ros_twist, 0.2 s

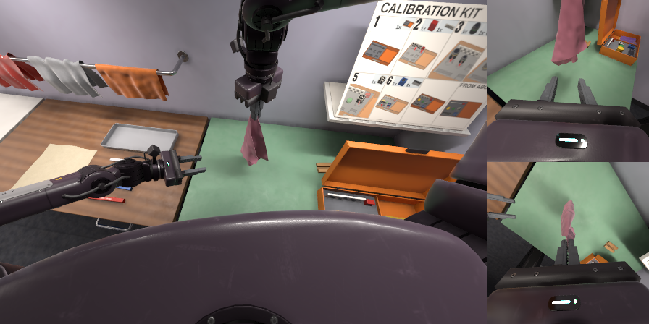R 451 -75 367, 1 0 -100, 57 -82 0, 2. L 398 121 196, 27 -87 -41, -96 -29 0, 40. Base. Head -6 62. Camera 118 -5 712, 47 -5 -88, -10 -99 0

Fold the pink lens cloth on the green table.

right_twist: {linear: {x: 0.002, y: 0.002, z: -0.001}, angular: {x: 0.00, y: 0.00, z: 0.00}}
right_gripper: {position: 0.000}
left_twist: {linear: {x: 0.003, y: 0.004, z: -0.002}, angular: {x: -0.01, y: -0.01, z: -0.01}}
left_gripper: {position: 0.040}
cmd_vel: {linear: {x: 0.000, y: 0.000}, angular: {z: 0.00}}
head: {pan: 0.00, tilt: 0.00}
